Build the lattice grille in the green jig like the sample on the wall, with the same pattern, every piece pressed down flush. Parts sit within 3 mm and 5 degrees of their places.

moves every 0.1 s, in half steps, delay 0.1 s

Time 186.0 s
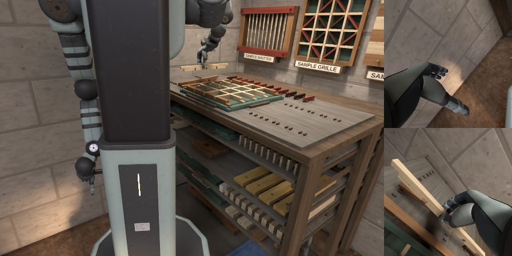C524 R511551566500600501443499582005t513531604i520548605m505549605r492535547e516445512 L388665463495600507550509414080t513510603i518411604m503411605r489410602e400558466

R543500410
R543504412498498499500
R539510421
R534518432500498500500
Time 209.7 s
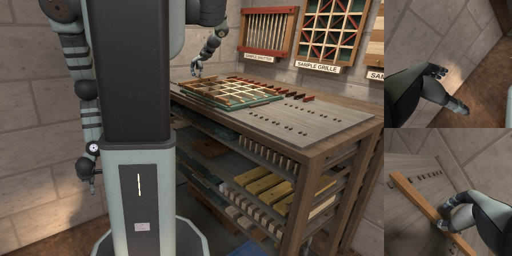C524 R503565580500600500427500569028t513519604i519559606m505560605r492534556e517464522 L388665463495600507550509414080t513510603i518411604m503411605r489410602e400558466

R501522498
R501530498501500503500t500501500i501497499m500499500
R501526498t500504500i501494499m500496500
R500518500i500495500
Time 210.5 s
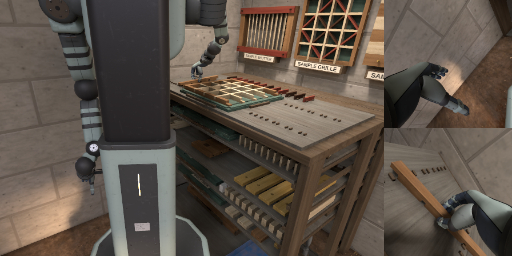C524 R504572580498600501427498569017t513524604i520553605m505554605r492534556e518471523 L388665463495600507550509414080t513510603i518411604m503411605r489410602e400558466

Rt500498500i500501500m500496500
Rm500495500
Rt500504499i499497499m500499499
Rt501513497i499493498m500497498r500500498
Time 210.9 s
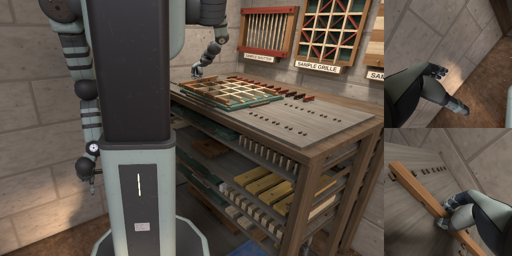C524 R504572580498600501427498569017t513522604i520553605m505550606r492534556e518471523 L388665463495600507550509414080t513510603i518411604m503411605r489410602e400558466

Rt502521494i498490497m500494497
Rt502520493i498491497m500492496r500500497
R499492497t502519494i498490497
R499480497m499491496r500500498
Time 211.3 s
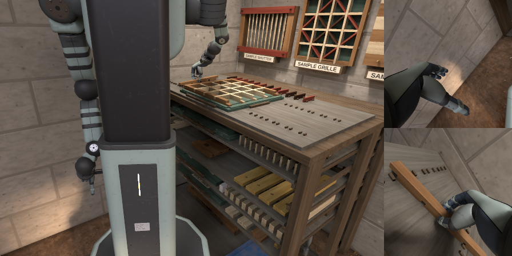C524 R504572580498600501427498569013t513526604i519551605m506551605r492534553e518471523 L388665463495600507550509414080t513510603i518411604m503411605r489410602e400558466

R499464497r500500498
R500450496r500500498
R504436491
R509424482501502498500r500500498
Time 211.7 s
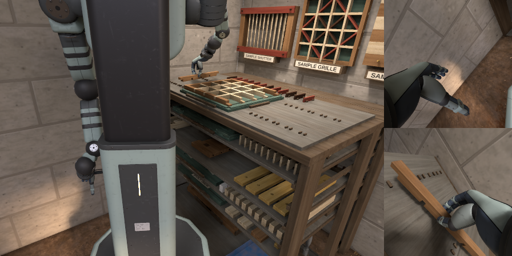C524 R504564580498600501427498569013t513525604i519551605m505551605r492534551e518465522 L388665463495600507550509414080t513510603i518411604m503411605r489410602e400558466

R522432462
R540454434500504500500
R550476415500506500500r500501498
R554490410501506498500
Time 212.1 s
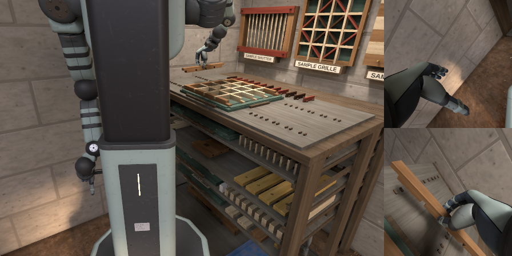C524 R510552570499600502429498570013t513525604i519551605m505551605r492534549e519451515 L388665463495600507550509414080t513510603i518411604m503411605r489410602e400558466

R554498412501504498500
R552500411500504500500
R552498409500506500500i499489496m500492496r500501499
R552498411e533486477
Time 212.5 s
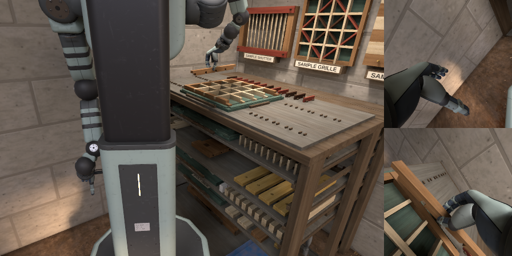C524 R522551550500600503432498573013t513525604i519551605m505551605r492535547e526444509 L388665463495600507550509414080t513510603i518411604m503411605r489410602e400558466

R552498409499504497500
R552498411499506497500
R552500411500506500500
R552500411500506500500
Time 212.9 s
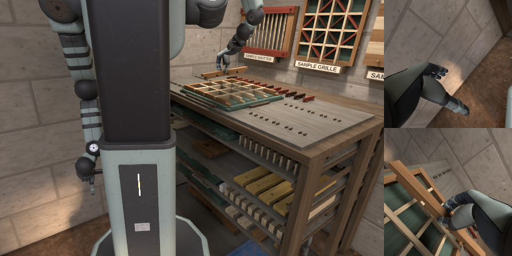C524 R534551530501600503435499576013t513525604i520550605m505551605r492536547e535441502 L388665463495600507550509414080t513510603i518411604m503411605r489410602e400558466

R552498411
R551498413501504498500
R551500413501506498500
R552500411501506498500
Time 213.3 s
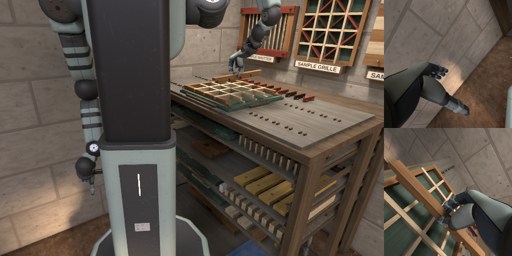C524 R546551511502600503438499578013t513525604i520550605m505551605r492536547e547441494 L388665463495600507550509414080t513510603i518411604m503411605r489410602e400558466

R549506416501504498500
R544514425498504499500
R536522439498504499500
R525532456
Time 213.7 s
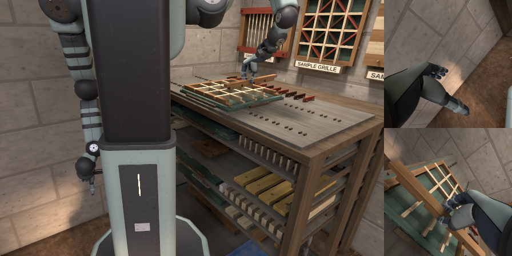C524 R556554493503600503440499580013t513525604i520550605m505551605r492536547e558444485 L388665463495600507550509414080t513510603i518411604m503411605r489410602e400558466

R512532475
R503524488
R500514496
hold
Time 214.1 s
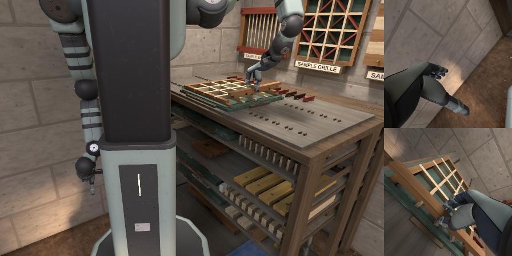C524 R559560488503600502441500581013t513525604i520550605m505551605r492536547e564451482 L388665463495600507550509414080t513510603i518411604m503411605r489410602e400558466

hold
hold
R497506503500504500500
R498512506497506501500
R499514502497504501500
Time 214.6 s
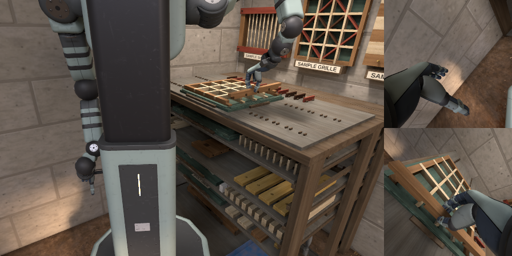C524 R559561489503600502442500581013t513525604i520550605m505551605r492536547e565452482 L388665463495600507550509414080t513510603i518411604m503411605r489410602e400558466

R498514499
R497514497
R497514497500500500500
R498514499496500498500
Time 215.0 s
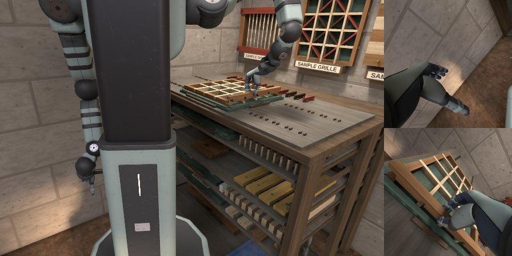C524 R559565489502600501443500582013t513525604i520550605m505551605r492536547e567455482 L388665463495600507550509414080t513510603i518411604m503411605r489410602e400558466

R497510501495500496500
R495504502497500497500
R495502502
R497502503
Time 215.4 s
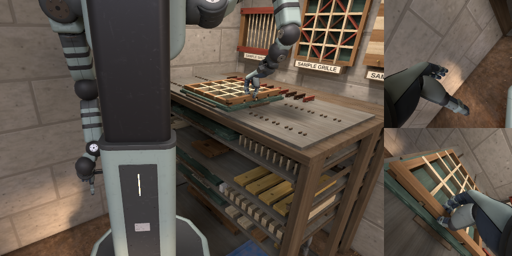C524 R559568489504600498443503582013t513525604i520550605m505551605r492536547e567456483 L388665463495600507550509414080t513510603i518411604m503411605r489410602e400558466

R497504501m499493497
R498506499
R498508499502500501500
hold
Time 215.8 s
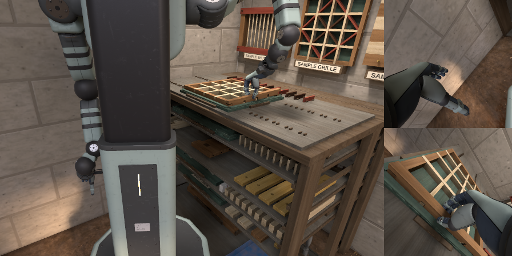C524 R559568489504600498444503582013t513525604i520550605m505550604r492536547e567456483 L388665463495600507550509414080t513510603i518411604m503411605r489410602e400558466

hold
Rm500494498
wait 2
R500500500498498504500
R499496497498498506500
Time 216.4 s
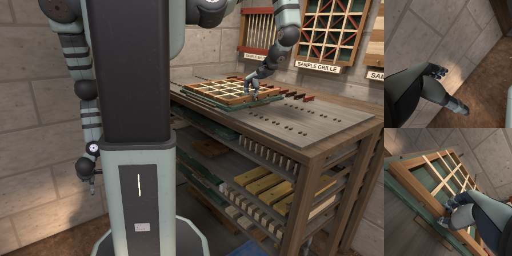C524 R559569489504600499444503583013t513524604i520549605m505550604r492536547e568457482 L388665463495600507550509414080t513510603i518411604m503411605r489410602e400558466

hold
R496502498
R495500502498500499500
R494498504494500498500
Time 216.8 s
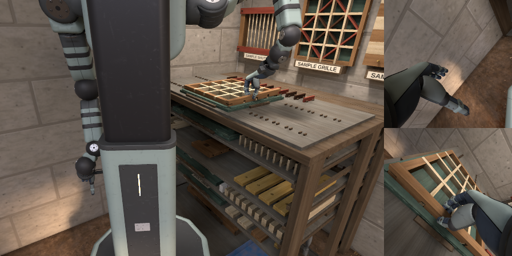C524 R559568489501600498443502582013t513524604i520550605m505550605r492536547e568457482 L388665463495600507550509414080t513510603i518411604m503411605r489410602e400558466

R495502502
R496504500
R496508500
R498510499502500501500t502520493i498491497m500496499
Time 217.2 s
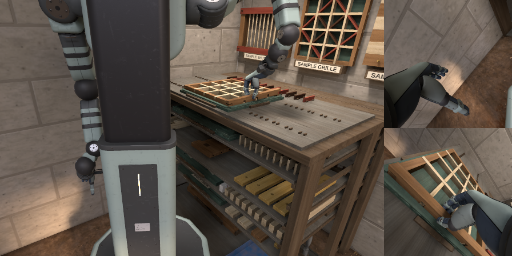C524 R558568490502600495443505582013t513524605i520549605m505549604r492536547e567456484 L388665463495600507550509414080t513510603i518411604m503411605r489410602e400558466

R498510499
hold
hold
hold
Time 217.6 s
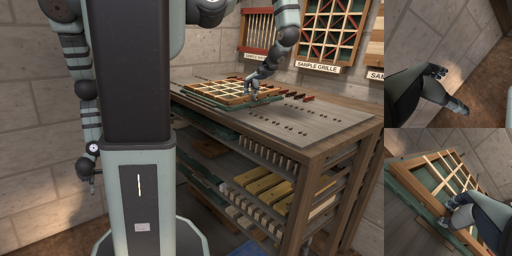C524 R558569489502600496443505582013t513524604i519549605m505550605r492536547e567457483 L388665463495600507550509414080t513510603i518411604m503411605r489410602e400558466

R497500501498498504500t504530487i498486494m499490496r500500501
R497498501498498506500t506538479i497481491m499485492
R497500503496496505500t506538479
R496500505493494501500t506540478i496479490m500484492
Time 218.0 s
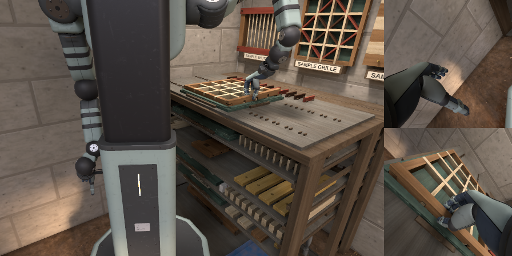C524 R559569489500600494442504581012t513525604i520549605m503549605r492536547e567457483 L388665463495600507550509414080t513510603i518411604m503411605r489410602e400558466

R495502507492496499500r500501499
R496504505496500500500
R496506500502500505500
R496508498506502507500t504541477i496482491m496486493
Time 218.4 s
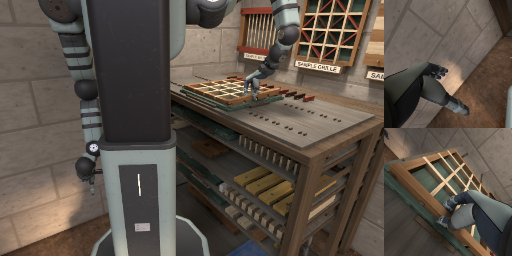C524 R559569490499600490441508580012t514523605i521548605m508548604r492537547e566456486 L388665463495600507550509414080t513510603i518411604m503411605r489410602e400558466

R496510498504502502500
R496512500500502496500
R497512501500502496500
R497510501503502497500i499481491m499484491
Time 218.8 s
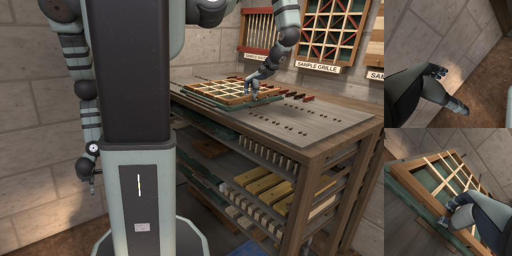C524 R558570490499600492442506581011t512524605i517548605m505548604r492537546e567457484 L388665463495600507550509414080t513510603i518411604m503411605r489410602e400558466

R498510499504502500500
hold
R499510502
hold
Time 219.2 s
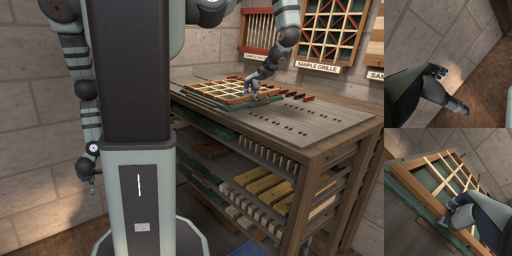C524 R558570489500600494442505582011t512524604i517548605m504548604r492537546e567457484 L388665463495600507550509414080t513510603i518411604m503411605r489410602e400558466

hold
R500504500500500504500
R498498499500498506500
R498496499500498506500
R497492501501500503500
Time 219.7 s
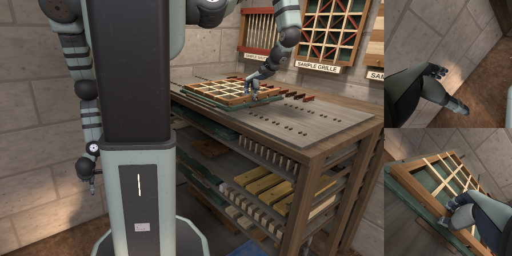C524 R558569489497600493441504581011t512524604i517548605m504548604r492537546e567457484 L388665463495600507550509414080t513510603i518411604m503411605r489410602e400558466

R496490500
R496488498
hold
R496496498
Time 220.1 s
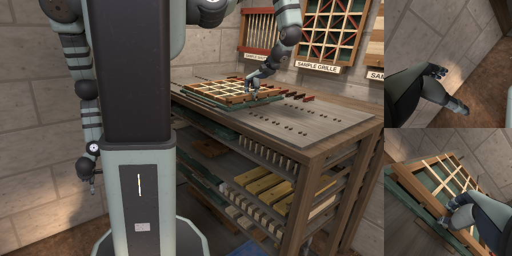C524 R558568489496600494441503581011t512524604i517548605m504548605r492537546e567456484 L388665463495600507550509414080t513510603i518411604m503411605r489410602e400558466

hold
hold
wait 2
R499496497501498503500
R499492497503496503500
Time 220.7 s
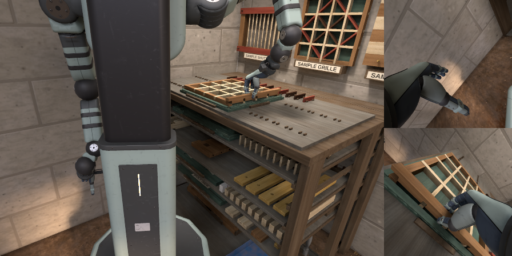C524 R558568490496600494441503581011t512524604i517548605m504548605r492537546e567456484 L388665463495600507550509414080t513510603i518411604m503411605r489410602e400558466

R499492497503498503500
R499494497t506539478i499479489m500483489
hold
hold
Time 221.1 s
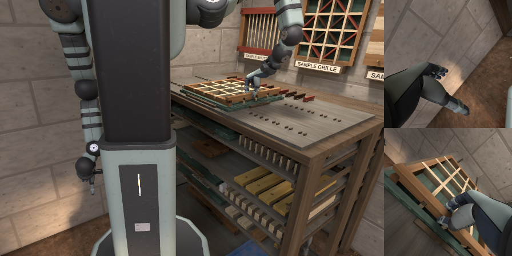C524 R558567489494600495440500580011t513525604i518549605m505548605r492537546e567456483 L388665463495600507550509414080t513510603i518411604m503411605r489410602e400558466

hold
R499498497t504535483i498482492m499486492
R501500498t503531486i498484493m499488493
R502500496t502528488i499486494m499489494
R502500496t502526490
R502498496t502524491i499486494m500490495
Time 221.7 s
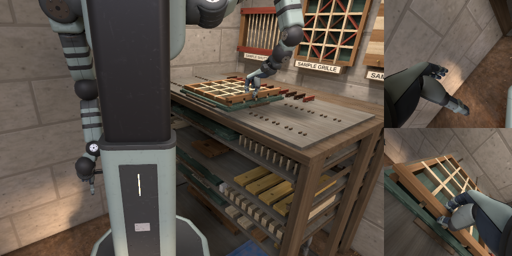C524 R558567489494600495440500580012t513525604i518549605m505549605r492537546e568457483 L388665463495600507550509414080t513510603i518411604m503411605r489410602e400558466

R500496494t501523492m500490495
Rt501522492i497487494
Ri498487495m499491496
hold
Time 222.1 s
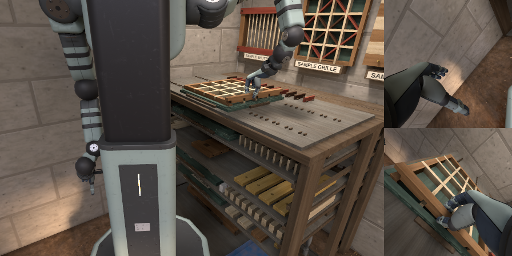C524 R559568489494600495440500580012t514524604i519550605m506549605r492537546e568457483 L388665463495600507550509414080t513510603i518411604m503411605r489410602e400558466

Rt500521493
Rt500520493
R498498499
Rm499492496
R496498500
R496500500t500516495i499490496m499494497
Rt500505499i500497499m500498499
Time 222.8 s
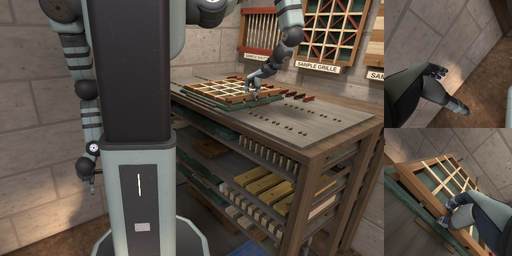C524 R558568489494600495440500580013t513524605i519549605m505549605r492537546e568457483 L388665463495600507550509414080t513510603i518411604m503411605r489410602e400558466

Rt501500500i500501500m501500500
Rt500499500m500501500
Ri500501500m500501500
Ri500501500m500501500
Rt500498500i499503500m500503500
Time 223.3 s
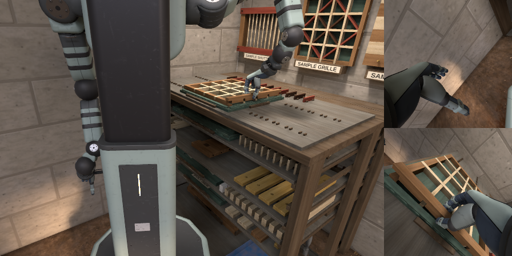C524 R558568489494600495440500580017t513522605i519551606m506551605r492537546e568457483 L388665463495600507550509414080t513510603i518411604m503411605r489410602e400558466

Rt500494500i500507500m500507500r500499502
Ri500507500m500508500r500499504
Rt499498500i501505500r500499504
Rt499501500r500499505
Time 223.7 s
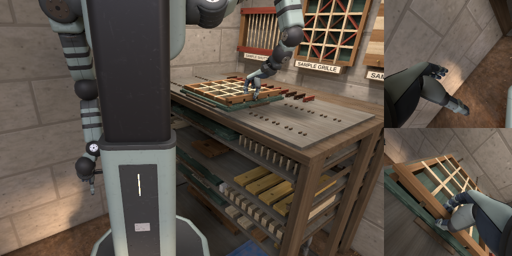C524 R558568489494600495440500580027t513517605i519557606m506557605r492536548e568457483 L388665463495600507550509414080t513510603i518411604m503411605r489410602e400558466

Rr500499504
Rr500499504
R499488497
R497480497499500502500
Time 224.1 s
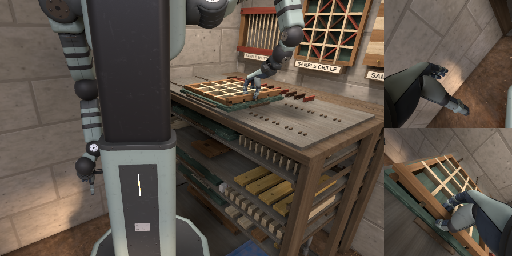C524 R558568489494600495440500580029t513518605i520559606m506560605r492534554e568457483 L388665463495600507550509414080t513510603i518411604m503411605r489410602e400558466

R483480489498502504500
R468484478495502507500
R453490468494504508500
R443496459493506512500
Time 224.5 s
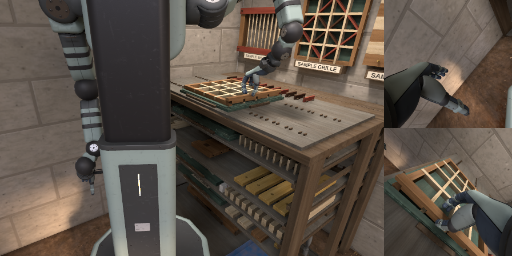C524 R555564487491599493441500581029t512518605i520559606m506560605r492534555e566454484 L388665463495600507550509414080t513510603i518411604m503411605r489410602e400558466

R450504464494506510500
R461512473494504508500
R478516485
R492518493
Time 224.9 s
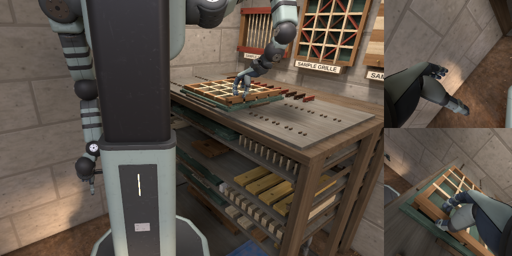C524 R544565480483598489444500583029t512518605i520559606m506560605r492534555e567457483 L388665463495600507550509414080t513510603i518411604m503411605r489410602e400558466

R499512497
hold
hold
R499496497500498500500t500504500i500497500m499498500
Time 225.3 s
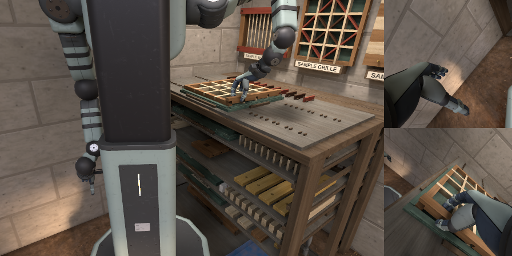C524 R544568479483598489444500583029t512518605i520559606m506560605r492534555e569459483 L388665463495600507550509414080t513510603i518411604m503411605r489410602e400558466

R500496496500494500500t500507500i500494500m499495500
R500498496i500494500m500495500
Rt500506500i500493500m500495500
Rt500501500i500493500m500495500
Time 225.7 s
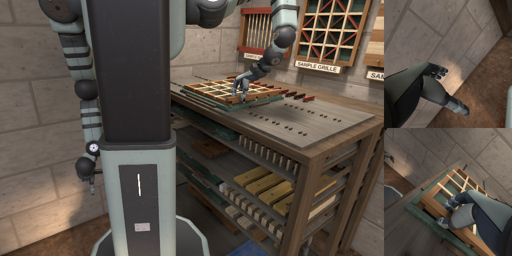C524 R544567479483598488442500581018t513524605i520554606m505555605r492534555e569459483 L388665463495600507550509414080t513510603i518411604m503411605r489410602e400558466

Ri500498499m500495500
R500500496500498500500m500495500
R500500494500496500500t500504499i500498499m500499500
Rt501512497i499493499m500497498
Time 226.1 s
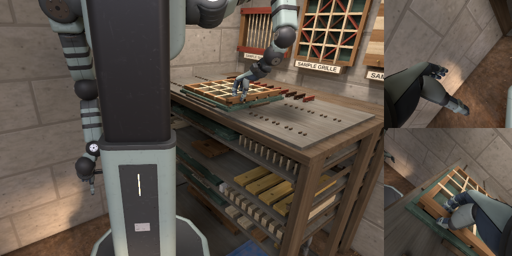C524 R544568479483598488441500581016t512523605i520551605m505551606r492534555e569459483 L388665463495600507550509414080t513510603i518411604m503411605r489410602e400558466

R502498496500498500500t502519494i499490497m500494496r500500497
Rt502523492i498487496m499491495
R499498497501502498500
Rr500500498
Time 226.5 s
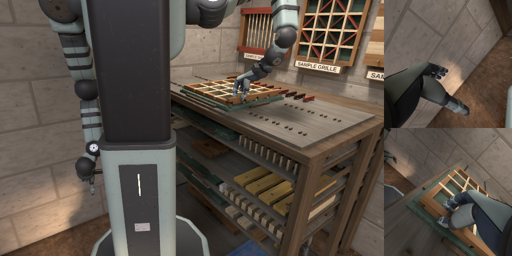C524 R544568478483598488440500580013t513525605i521550606m505550605r492534553e569459483 L388665463495600507550509414080t513510603i518411604m503411605r489410602e400558466

Rr500500498
Rr500500498
hold
R498500499r500500498
R498502499501498503500
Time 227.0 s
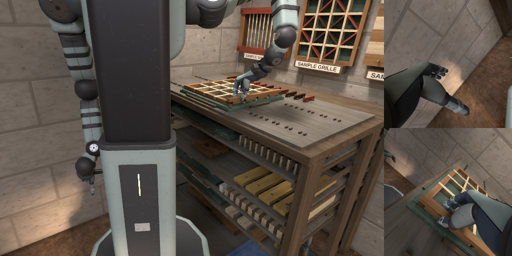C524 R544568478483598488441500581013t512525605i521550606m504550605r492534550e569459483 L388665463495600507550509414080t513510603i518411604m503411605r489410602e400558466

R498502499503496503500
R497502501500496500500r500501498
R495500502496496498500
R494500504496498498500
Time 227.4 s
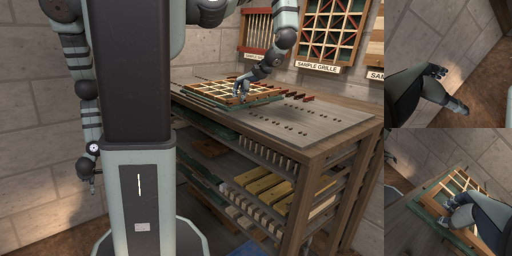C524 R544568479483598488439499579013t513525605i521550606m504550605r492535548e569460483 L388665463495600507550509414080t513510603i518411604m503411605r489410602e400558466

R494500504496500498500
hold
R498500499m500494498r500501500
hold
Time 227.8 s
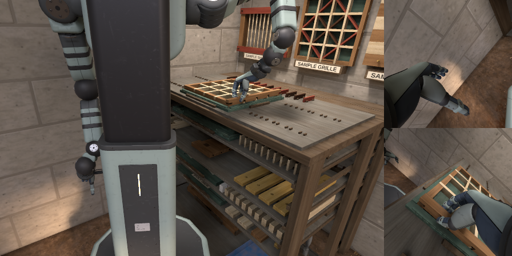C524 R544569479483597485439502579013t513524605i521550606m504549604r492535547e568459484 L388665463495600507550509414080t513510603i518411604m503411605r489410602e400558466

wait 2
Rt500512497i499494498m500497499
Rt500499500i500499500m500499500
Ri500501500m500501500
hold
Rt500501500i500501500m500502500
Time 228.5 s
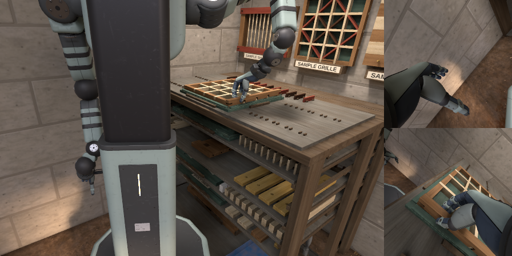C524 R544569479483598485439501579016t513521605i521551606m505550605r492536547e568459484 L388665463495600507550509414080t513510603i518411604m503411605r489410602e400558466

Rt500500499i500502500
Rt500496499i500505500m500505500
Rt500494499i499509499m500508500r500499504
Rt500496499r500498505
Rt499500500r500498506
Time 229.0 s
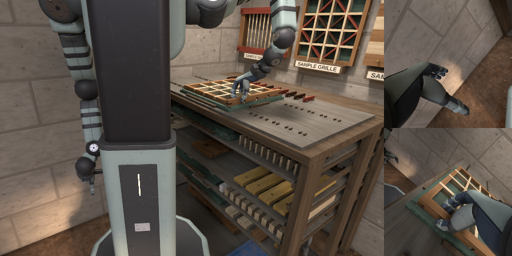C524 R544569479483597485439501579027t513517604i520557606m505557605r492535549e568459484 L388665463495600507550509414080t513510603i518411604m503411605r489410602e400558466

Rt500502500i500501500m501502500r500499504
Rr500500503
R498494499
R498484499
